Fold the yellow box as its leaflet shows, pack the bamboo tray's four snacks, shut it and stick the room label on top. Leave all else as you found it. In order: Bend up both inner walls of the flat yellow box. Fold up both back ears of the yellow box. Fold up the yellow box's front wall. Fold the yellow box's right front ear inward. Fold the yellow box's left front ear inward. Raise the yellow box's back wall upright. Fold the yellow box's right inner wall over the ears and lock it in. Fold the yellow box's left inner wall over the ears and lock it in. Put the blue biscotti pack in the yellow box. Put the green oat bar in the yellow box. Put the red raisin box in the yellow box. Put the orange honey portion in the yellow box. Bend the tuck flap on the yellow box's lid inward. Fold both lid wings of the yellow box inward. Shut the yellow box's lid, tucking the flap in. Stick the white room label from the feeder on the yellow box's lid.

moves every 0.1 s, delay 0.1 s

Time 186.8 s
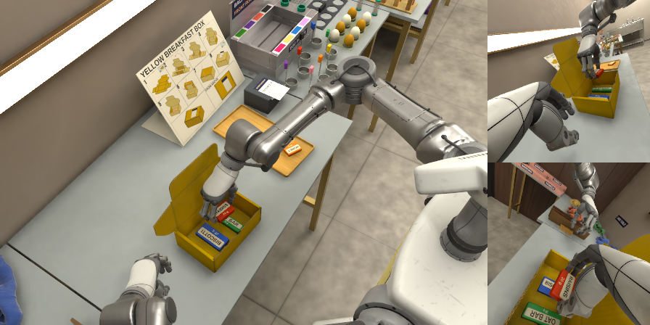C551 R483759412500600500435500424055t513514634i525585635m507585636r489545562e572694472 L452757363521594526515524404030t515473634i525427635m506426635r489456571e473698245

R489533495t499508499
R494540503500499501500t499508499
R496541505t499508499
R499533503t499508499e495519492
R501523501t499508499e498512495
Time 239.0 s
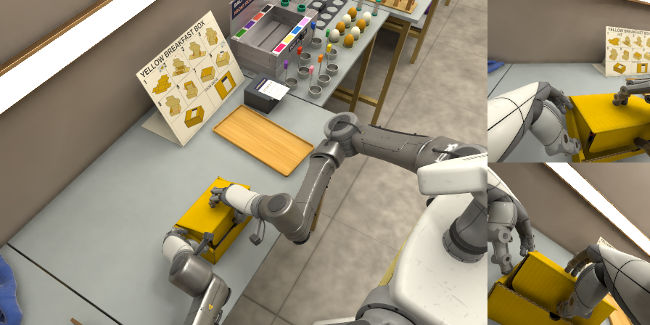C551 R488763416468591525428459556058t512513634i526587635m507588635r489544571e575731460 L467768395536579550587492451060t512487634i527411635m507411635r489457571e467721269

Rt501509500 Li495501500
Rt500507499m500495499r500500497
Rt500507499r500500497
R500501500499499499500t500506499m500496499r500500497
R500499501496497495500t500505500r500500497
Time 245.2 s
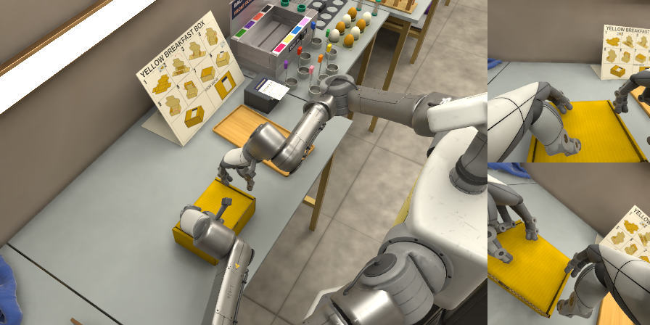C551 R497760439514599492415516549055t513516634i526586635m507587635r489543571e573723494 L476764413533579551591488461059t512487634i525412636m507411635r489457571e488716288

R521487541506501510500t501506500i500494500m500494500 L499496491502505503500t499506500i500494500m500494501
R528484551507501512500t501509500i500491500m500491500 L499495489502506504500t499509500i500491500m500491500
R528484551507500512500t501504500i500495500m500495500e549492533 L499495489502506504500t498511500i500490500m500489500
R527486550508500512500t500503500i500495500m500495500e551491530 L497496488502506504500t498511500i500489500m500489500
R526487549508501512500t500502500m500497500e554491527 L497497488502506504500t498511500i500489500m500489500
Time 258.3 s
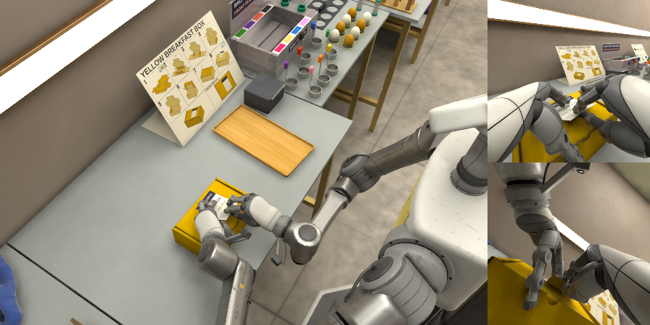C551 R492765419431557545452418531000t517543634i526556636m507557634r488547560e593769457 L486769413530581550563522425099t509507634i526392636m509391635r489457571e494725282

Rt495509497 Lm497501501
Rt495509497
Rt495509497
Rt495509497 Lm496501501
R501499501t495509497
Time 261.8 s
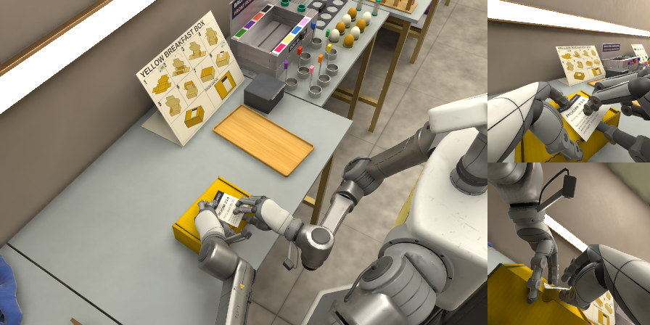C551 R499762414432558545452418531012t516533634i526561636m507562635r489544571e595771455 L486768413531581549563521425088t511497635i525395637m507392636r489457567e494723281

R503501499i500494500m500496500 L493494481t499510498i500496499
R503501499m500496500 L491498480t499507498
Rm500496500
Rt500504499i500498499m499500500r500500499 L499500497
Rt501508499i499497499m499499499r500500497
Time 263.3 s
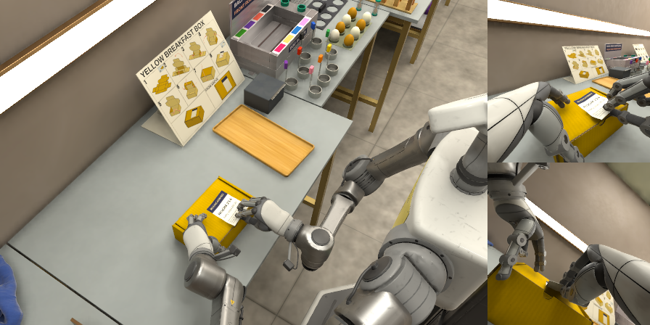C551 R500763414431557545452418531000t517539634i525553635m507555634r489545566e596771455 L480768401531581549563521425098t509506634i525391636m507392636r489457571e496714273

Rt500504499i500497499m500498500
Rt500505498r500500499
Rm500498499r500501498
Rt500506499m500497499
hold
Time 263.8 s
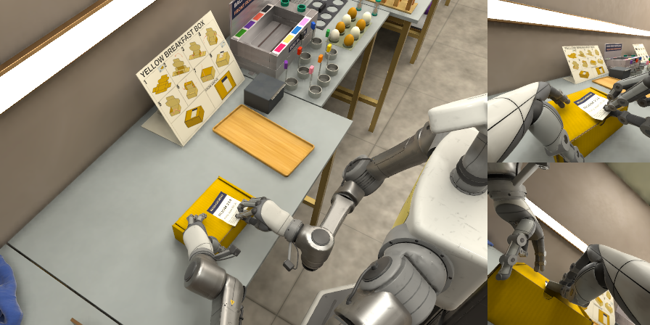C551 R500763414431558545452418531000t517539634i525551635m507555635r489545564e596771455 L480768401531581549563521425098t509506634i525391636m507392636r489457571e496714273

hold
Rt501506498
hold
R501496501
R497486504
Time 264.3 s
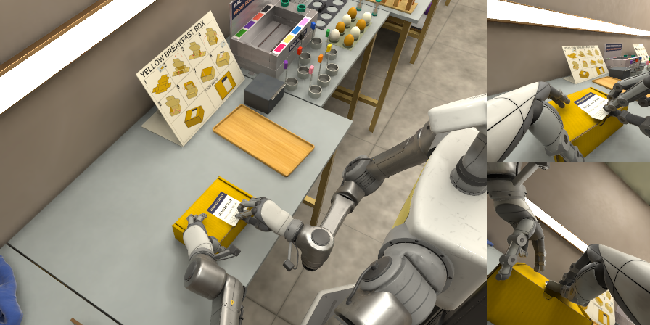C551 R499762415432558545452418531000t517539634i526551635m507554635r489546564e596771455 L480768401531581549563521425098t509506634i525391636m507392636r489457571e496714273

R492475507500501501500
R488471509500502501500
R487473510500502500500e482490501
R485476511500502500500e482489503
R484479513500502500500e483489503
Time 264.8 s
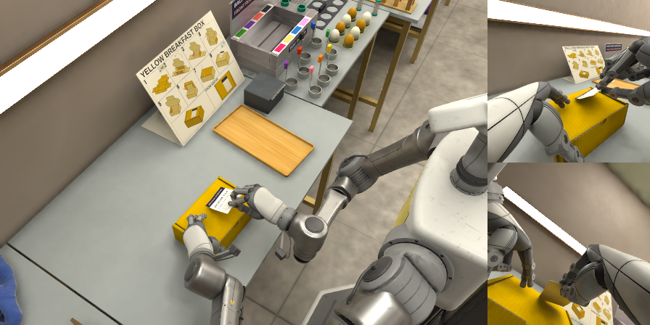C551 R493750419433557547453418532000t517539634i526551635m507554635r489546564e588767455 L480768401531581549563521425098t509506634i525391636m507392636r489457571e496714273

R483482513500502500500e485490502
R485486511500502501500e487491502
R491492507
hold
hold
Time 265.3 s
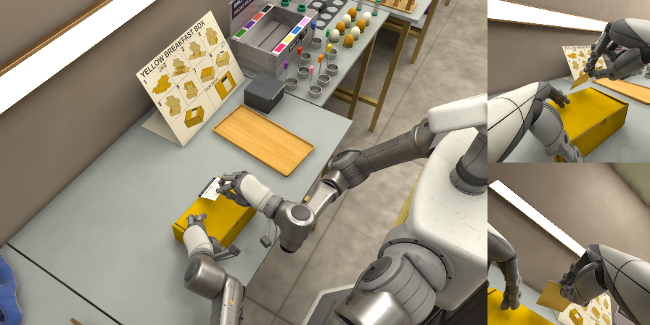C551 R486745423434557548454418534000t517539634i526551635m507554635r489546564e583763456 L480768401531581549563521425098t509506634i525391636m507392636r489457571e496714273

hold
hold
R503503500496499503500
R505507499492497505500
R506509498490496507500
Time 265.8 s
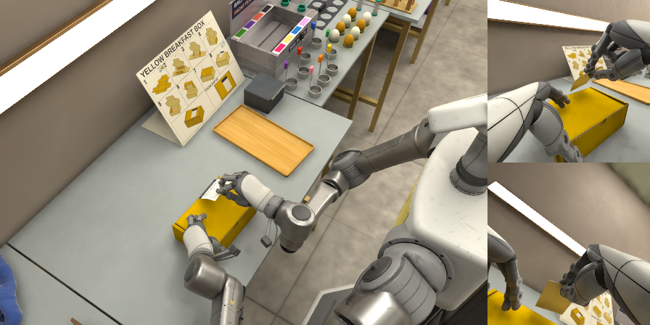C551 R487746423431557544456418537000t517539634i526551635m507554635r489546564e586765456 L480768401531581549563521425098t509506634i525391636m507392636r489457571e496714273

R505509498491496507500 L502498501
R504510499494498504500 L502497503500503500500
R504513499 L502496505500506500500
R507517496 L502495506500508501500
R511521493e509506498 L503495505500508500500
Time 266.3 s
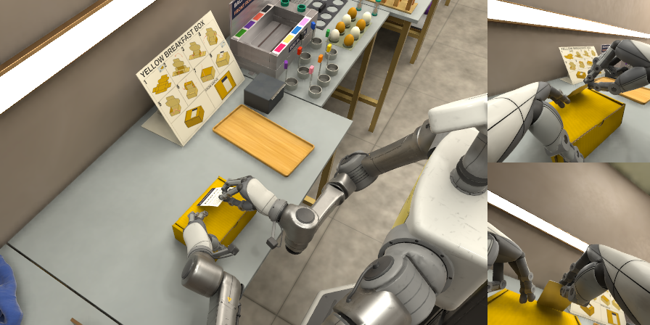C551 R489753421426557536460419543000t517539634i526551635m507554635r489546564e591768456 L480767403534581547557521421098t509506634i525391636m507392636r489457571e492709276

R513522492e510506498 L503494505500508500500
R511519493e509505498 L503494506499507500500
R508515495e507504498 L503494506499507500500
R506513497 L503495506500508500500
R504510499 L503495506500508500500
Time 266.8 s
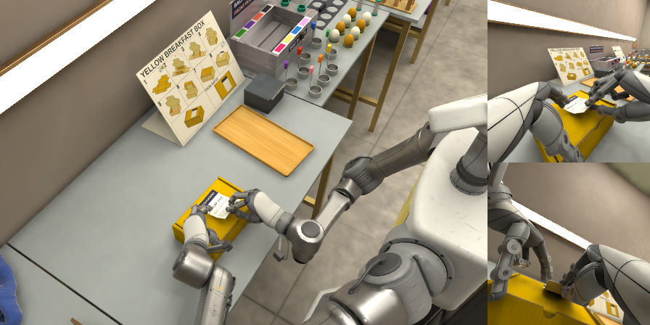C551 R493762418426557536460419543000t517539634i526551635m507554635r489546564e596771455 L482764405541581542546521414098t509506634i525391636m507392636r489457571e485696283

R503506499 L502495506500507500500
Rt502506498m500497498 L502496503
hold
hold
Rt502507499
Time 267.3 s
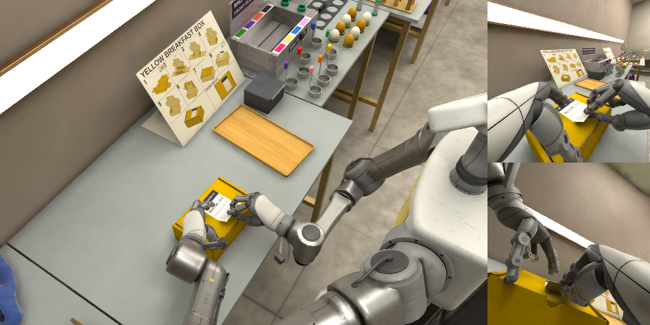C551 R494764418426557536459419543000t517539634i526551635m507554635r489546564e597771455 L482763406543581539541521411098t509506634i525391636m507392636r489457571e483689287

Rt502507499 L501499501
Rt503507498
Rt502506498 L502498507497501497500
L503497517493502491500
L501495525490501486500
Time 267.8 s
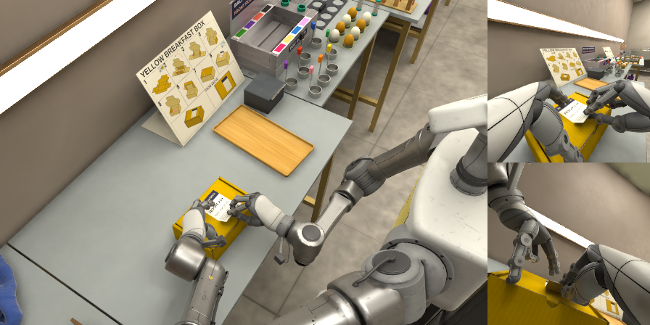C551 R494764418426557537460419543000t517539634i526551635m507554635r489546564e597771455 L483763409549580535540515410098t509506634i525391636m507392636r489457571e479682295

L499495527488501485500
L498498522490501489500
L499504513
L501511504498500499500
L501513500
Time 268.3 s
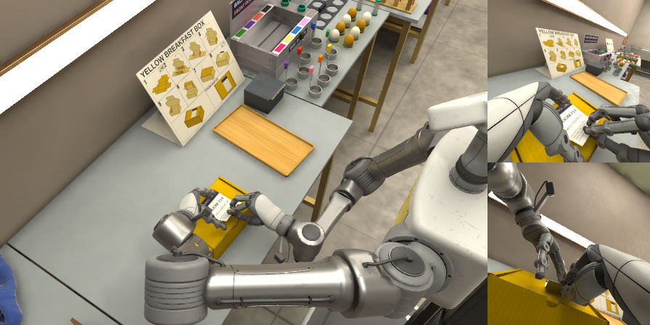C551 R494764418426557536459419543000t517539634i526551635m507554635r489546564e597771455 L482764418562575525541497409098t509506634i525391636m507392636r489457571e475667320

L501512500
Rt503507498i499498499 L502511500
R501500501t503507498r500500499 L503510500m497498500
Rt503507498 Lm497498501
Rt503508498 Lm494497501
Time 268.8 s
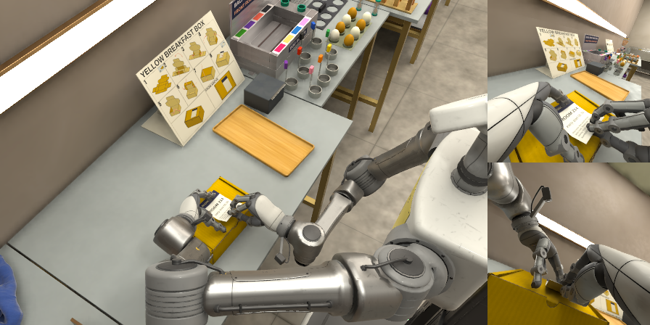C551 R494764418426557536460419543000t517539634i525551634m507554634r489546563e597771455 L481766418561575527541500409098t509506634i526391636m512393634r489457571e474671319

Rt503508498 Lm493497502
Rt503508498 Lm492497502
Rt503509498r500500499 L504503500m491496502
Rt503509497 L504496500m491496501
Rt503510497r500501499 L506490497m492495501
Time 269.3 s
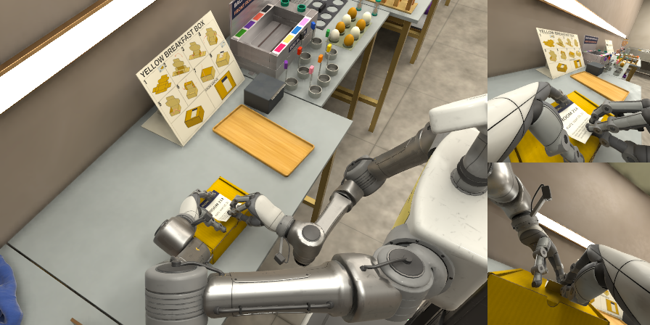C551 R494764418426557536460419543000t517539634i525551634m507554634r489546562e597771455 L482765418561575527541500409098t509506634i526391636m508392636r489457571e475670319

Rt503510497r500501499 L509486493m493496500
Rt503510497r500501499 L513490490501500503500m499499500
Rt503510497 L514498491506500509500m503502500
Rt503510497r500500499 L513507491510500513500m505503500
Rt503509497 L509509491511500514500
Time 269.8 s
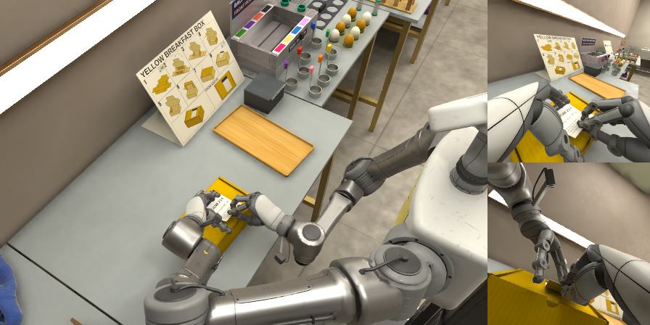C551 R494764418426557536459419543000t517539634i525551634m507554634r489547561e597771455 L487764415553579531540509409099t509506634i525391636m505390636r489457571e477680302

Rt503509497 L505509493509500512500
R501500501500500501500t503510497 L502511498505500507500
Rt503510497m499497499 L500513501
Rt503510497 L500515502501499500500
Rt503510497 L501514501
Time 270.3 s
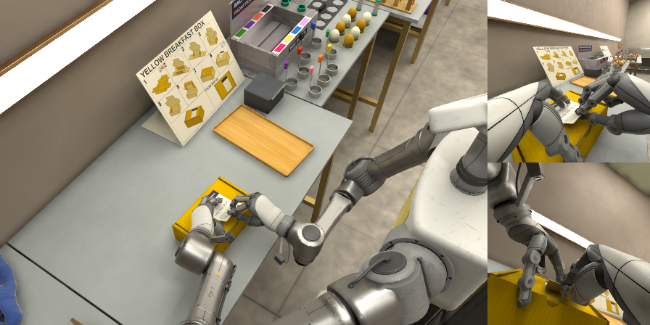C551 R494764418426556536460419543000t517539634i525551634m507553635r489546560e597771455 L486769413544582538539521410099t509506634i525391636m509391635r489457571e482699292

Rt503509497 Lm498501500
L502509500m497502501
hold
Lm496504502
R501498500t502506498i500499500m500498499
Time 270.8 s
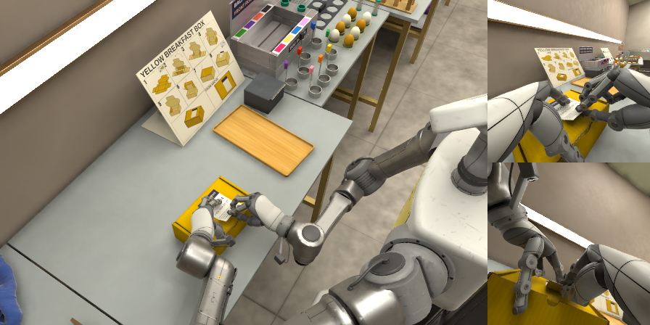C551 R494764418426556537460419543000t517539634i525551634m506553635r489546560e597771455 L486770413543581540539524411100t509507633i526391636m511389634r489457571e483703290

Rt500501500i500500501m500499500 Lm493505502
R501497500498500498500t500499500i500501500m500501500
R500496501494500493500 Lm494506503
R499495502491500488500t500499500i500501501m500502500 Lm493506503
R498495502489500486500i500502501m500502500e495500491 Lm493507503
